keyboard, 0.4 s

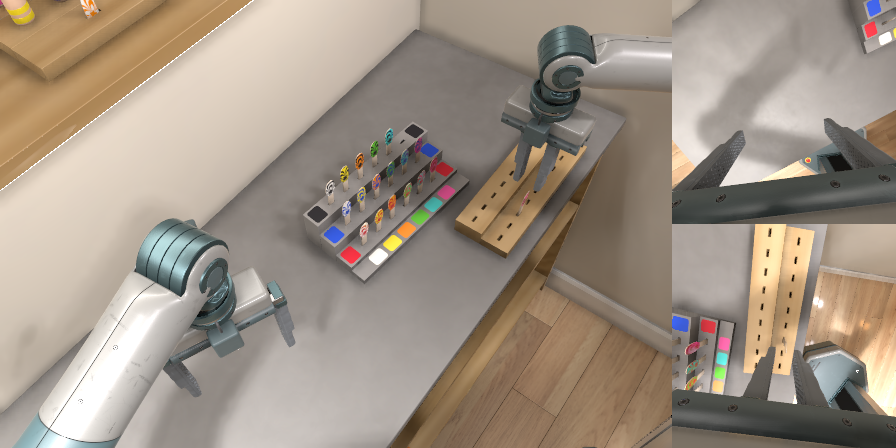R 272 823 646, 0 100 -1, 77 0 -63, 28. L -189 739 293, 0 100 0, 88 0 48, 128. Base. Camera 952, -7 82 57, 100 8 0

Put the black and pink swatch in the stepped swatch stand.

R> a1 f52 w1
